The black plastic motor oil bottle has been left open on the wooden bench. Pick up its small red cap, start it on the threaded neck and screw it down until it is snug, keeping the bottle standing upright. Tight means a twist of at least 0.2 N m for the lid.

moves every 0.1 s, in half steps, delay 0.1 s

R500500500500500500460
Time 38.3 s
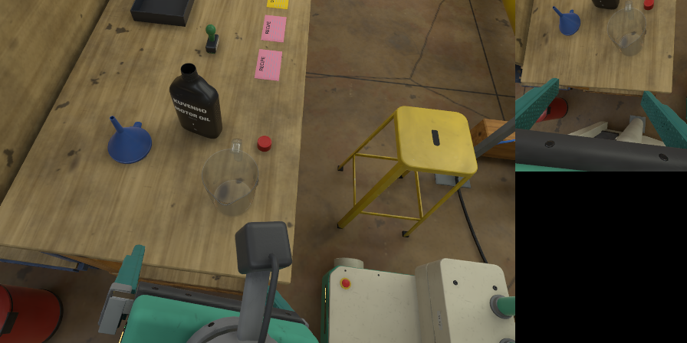C564 R485596264473585545592537485128e538603171

R509510514503502500460e511500491
R524524536507506501460e522506485
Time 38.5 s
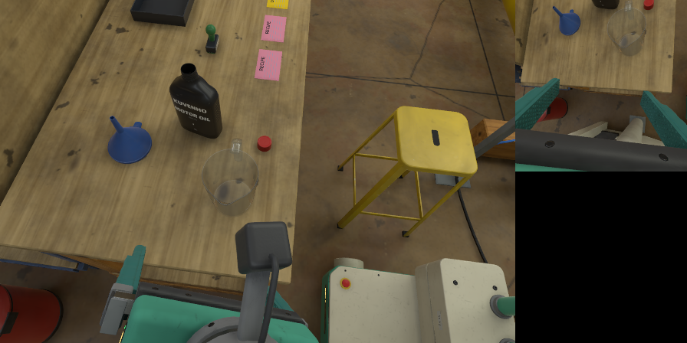C564 R485597265473585546592537485111e538603171

R537540558511512502475e514534496
R545550576516516501500e499564516
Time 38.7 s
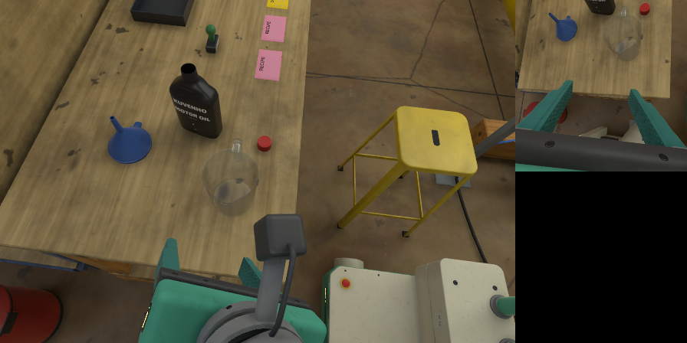C564 R488600270474583549591538484073e540603169

R548554584515520498500
R551554584513522498500
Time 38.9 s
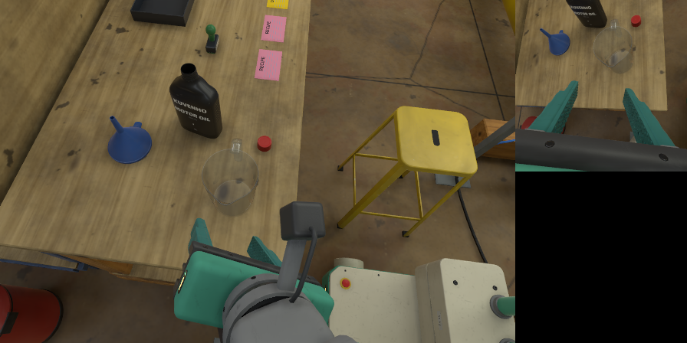C564 R493606279478580556590539480070e540610171

R551554584513522498500
R552556585511522497500
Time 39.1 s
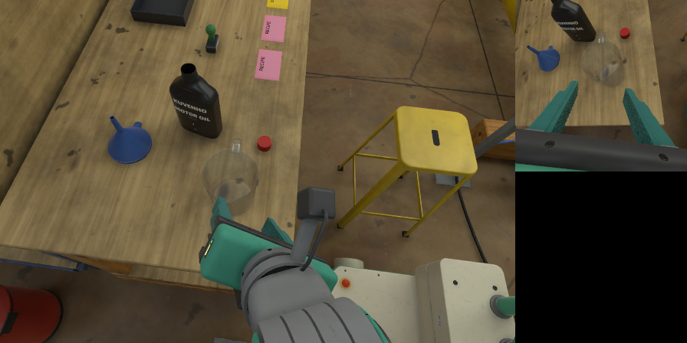C564 R499612288483578561588539474070e538618175

R554556584510522495500
R554554581508522494500e485556543
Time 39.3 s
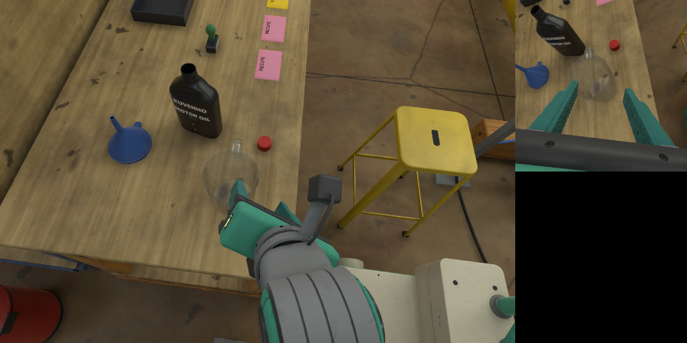C564 R505619298490575565586539468070e536626180

R555554579508520494500e487552545
R558556576505518494500
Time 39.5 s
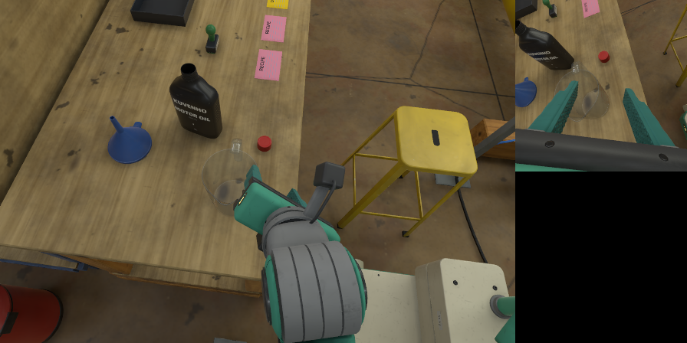C564 R511625307497573568584538462070e535632185

R559556575504516493500
R559554575504514493500e492566566
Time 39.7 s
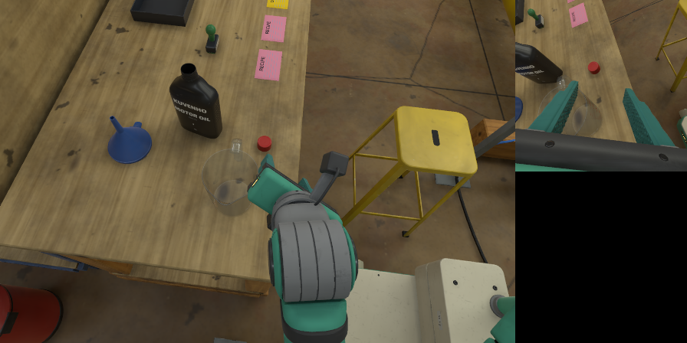C564 R518631315503572569582537457070e533638190

R559554575504512490500e498570568
R560556573502506489500e502560561
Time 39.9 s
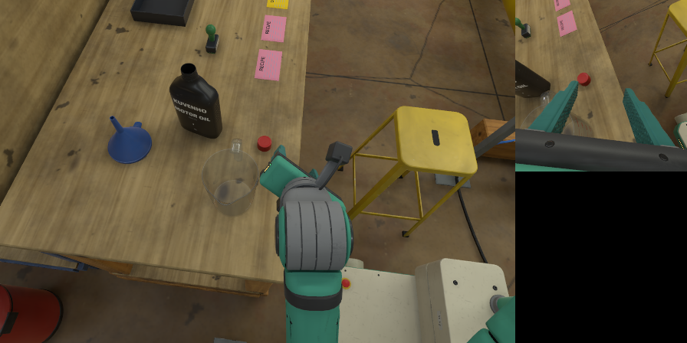C564 R524637324509571570581535454070e532645197

R559556572501500487500e506552556
R557556574501496484500e509552559
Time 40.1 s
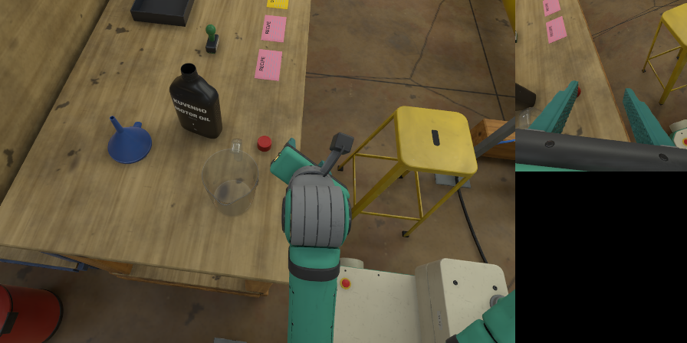C564 R531644332514570570582532453070e532652204

R549554571500486482500e516554560
R539550567499478480500
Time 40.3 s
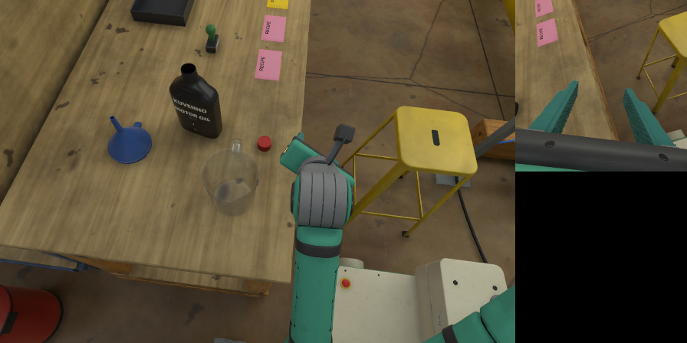C564 R537650340517569571585526455070e533658211

R524540560499472480500
R511530550499468480500
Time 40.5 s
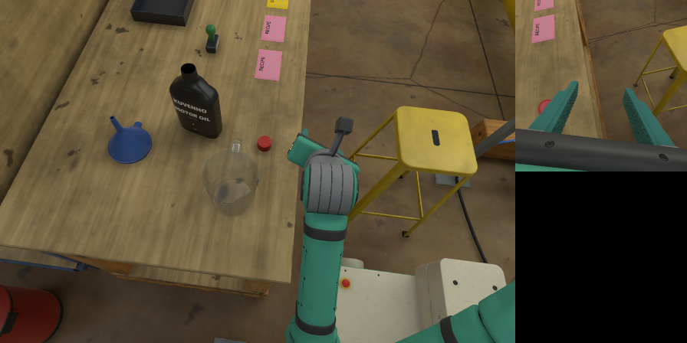C564 R541655348515568572591519463070e536664217

R499520540498466482500e534548552
R492516530498466485500e553560567
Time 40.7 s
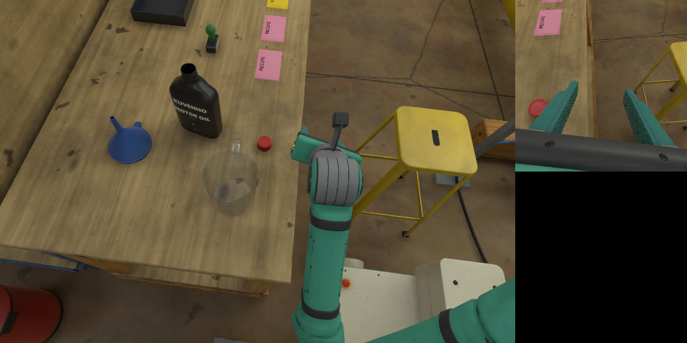C564 R542658353511567573596511475070e539669223

R484510523499466486500e578574587
R486504522501468487500e596576606
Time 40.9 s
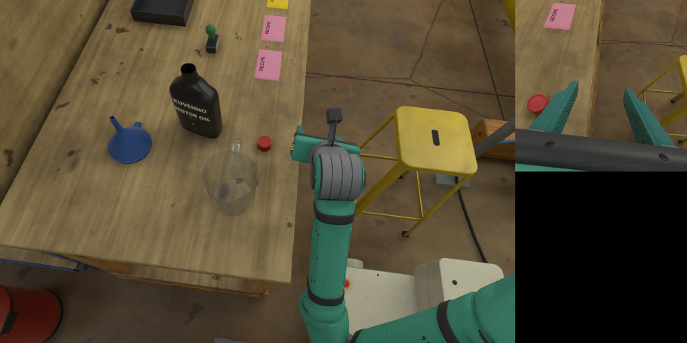C564 R540660356506567574599505487070e544676230

R484504518499472489500e596564609
R481504509498476493500e578542590
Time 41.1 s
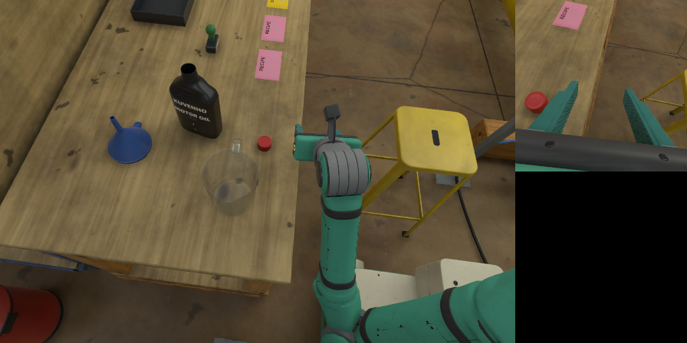C564 R540660359502566575600500498070e555684242

R478504504498478493500e560526571
R479500505500478494500e553518564
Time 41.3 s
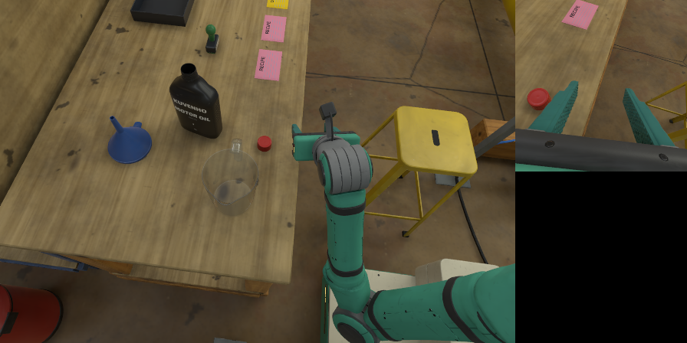C564 R537661359497567574600496507070e564689252

R485500505498482496500e544514553
R490500505500486497500e530508538
